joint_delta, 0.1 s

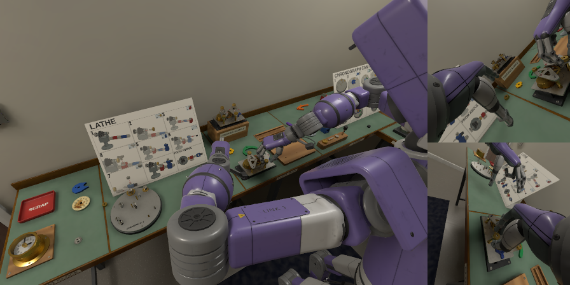R joints 112 30 -107 117 48 -43 49, 433 62 77, 5 7 -100, 54 84 8, 21, tips 15 29 124, 24 65 126, 6 65 125, -10 40 66. L joints -31 100 28 122 -7 -10 89, 493 247 120, 41 -19 -89, -75 48 -45, 96, tips 15 12 123, 24 -105 124, 6 -106 125, -10 -40 66. Torso joints 446. Base. Camera 0 539 713, 66 -34 -67, -45 -89 0

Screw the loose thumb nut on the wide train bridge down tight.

R499501496494510514485499t500500500i500500500m500500500r500500499 L500501500500500500500500t500500500i500500500m499500500r500500500
